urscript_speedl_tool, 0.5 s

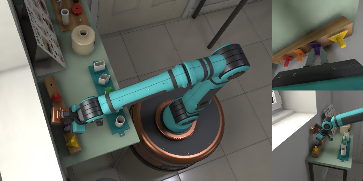R -84 1322 364, -46 89 -6, 13 0 -99, 15. Camera 1401, 15 91 38, 99 -16 0

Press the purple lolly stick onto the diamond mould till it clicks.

speedl(in_tool([-0.026, 0.000, -0.049, 0.00, 0.00, 0.00]), a=5)
rq_move(239)
